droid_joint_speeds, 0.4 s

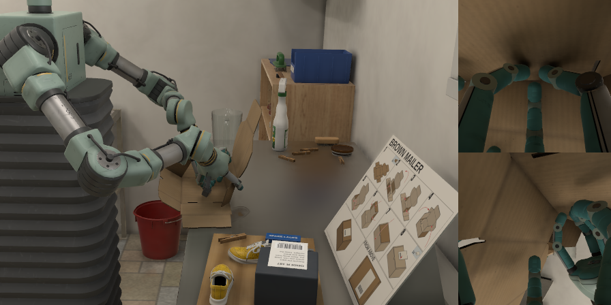R joints 40 32 -57 97 80 -55 -73, 535 -27 944, 33 70 -64, -74 61 28, 95, tips 0 -56 146, 48 28 147, -48 28 147. L joints 52 29 -81 110 57 -91 40, 499 65 902, 46 -16 -87, -30 90 -32, 14, tips 0 14 146, 13 -7 147, -13 -8 147. Torso joints 498. Base. Camera 532 -1518 1487, 1 95 -30, 100 0 2

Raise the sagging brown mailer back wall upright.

[-0.18, 0.01, 0.01, 0.22, -0.64, 0.06, -0.08, 0.34, 0.000, 0.002, 0.001, 0.000, 0.000, 0.000, 0.000, 0.000, 0.000, 0.00, 0.00, 0.00, 0.00, 0.00, 0.00, 0.00, 0.84, 0.000, 0.000, 0.000, 0.000, 0.000, 0.000, 0.000, 0.000, 0.000, 0.000, 0.000, 0.000, 0.000]
